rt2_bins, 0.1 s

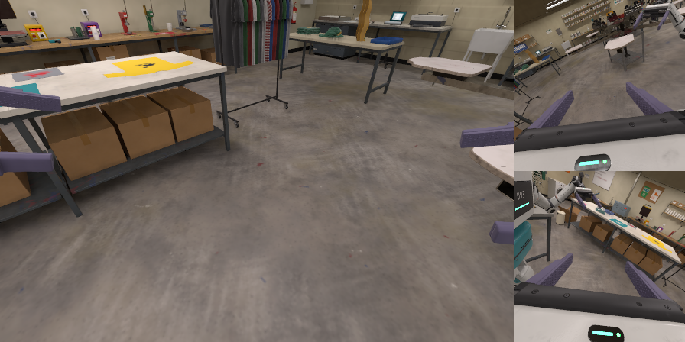R 384 -240 324, 30 90 -33, 94 -23 23, 128. L 437 328 338, 52 -78 -34, -85 -48 -21, 128. Base. Camera 158 7 488, 80 6 -60, 7 -100 0

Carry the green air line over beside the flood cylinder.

0 128 128 128 128 128 128 0 128 128 128 128 128 128 0 128 128 130
